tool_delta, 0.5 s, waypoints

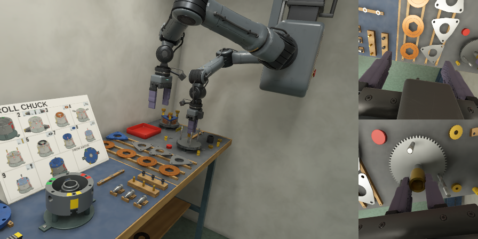R 125 420 1265, 0 100 0, 48 0 88, 27. L -53 246 1045, 0 100 0, 48 0 88, 94. Base. Camera 1376, 4 28 96, 99 -14 0

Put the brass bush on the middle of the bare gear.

R500500536500500500490 L500500500
